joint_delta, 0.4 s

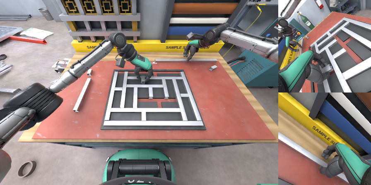R joints 100 45 -93 64 75 -48 25, 731 -320 47, 0 0 -100, 100 -1 0, 30, tips 15 24 124, 24 70 125, 6 70 126, -10 40 66, -21 39 60. L joints 72 23 -55 87 81 -77 -38, 535 -23 54, 0 0 -100, -1 100 0, 15, tips 15 -31 124, 24 -61 125, 6 -62 125, -10 -43 56, -22 -42 51. Torso joints 144. Base. Head 0 41. Camera 193 0 428, 56 0 -83, 0 -100 0

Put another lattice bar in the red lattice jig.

R482496500492493517503480t500510500i500491501m500490499r500501499l500500500 L487499495492495511484485t501488496i499506498m500505498r500500500l501501501 B500500500
